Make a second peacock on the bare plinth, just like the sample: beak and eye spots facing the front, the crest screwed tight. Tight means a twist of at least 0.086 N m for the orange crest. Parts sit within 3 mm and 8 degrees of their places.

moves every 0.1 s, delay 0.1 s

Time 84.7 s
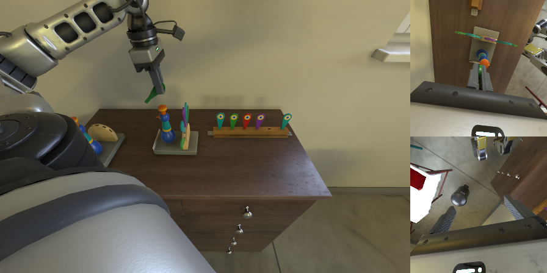C544 R577527237500600500430500571110e610505182 L463563360506600500494500400004e403530317 E545544

L453544492500501512500
L458542495500500510500
L464537496501500508500
L473527498501500505500
L482517499500500502500
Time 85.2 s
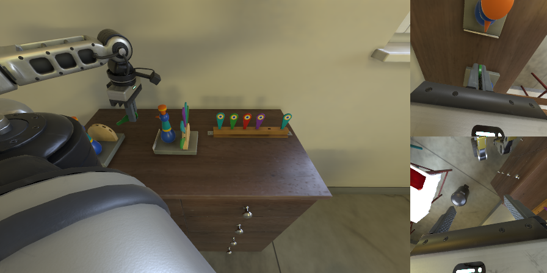C544 R577527237500600500430500571110e610505182 L438586357487599501493500400004e396528304 E545544

L491508500
Le500504500
hold
hold
hold
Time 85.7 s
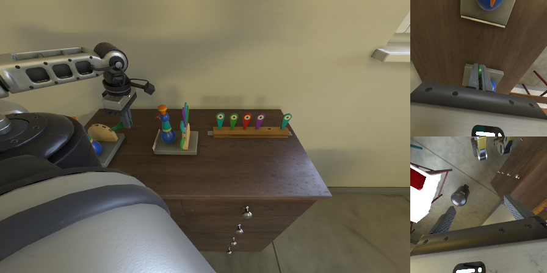C544 R577527237500600500430500571110e610505182 L436588357486599501493500400004e395528303 E545544

L499500500
L497502500
L495503500
L495503500
L495503500
L495503500
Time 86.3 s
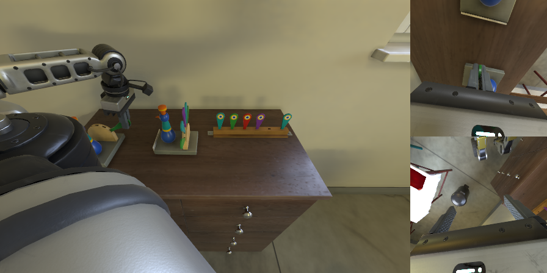C544 R577527237500600500430500571110e610505182 L434590357486599501493500400004e395528302 E545544

L495502500
L496502500
L496503500
L495503500
L495503500
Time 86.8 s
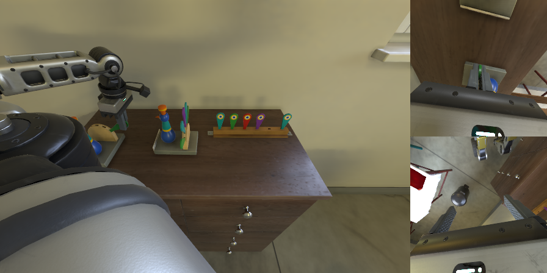C544 R577527237500600500430500571110e610505182 L431591357486599501493500400004e394528301 E545544

L495503500
L495502500
hold
L499501500500500501500
hold
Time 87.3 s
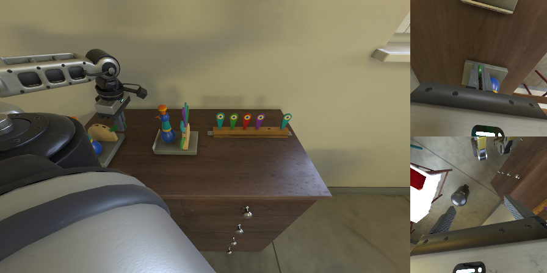C544 R577527237500600500430500571110e610505182 L430592357486599501493500400004e394528300 E545544

hold
L499500500500500500514
hold
hold
hold
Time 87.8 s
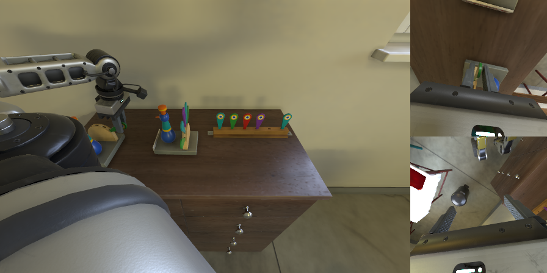C544 R577527237500600500430500571110e610505182 L429592357486599501493500400018e394527300 E545544

hold
hold
L502487500
L504474500
L507468501
L511469505500500501500e505503512
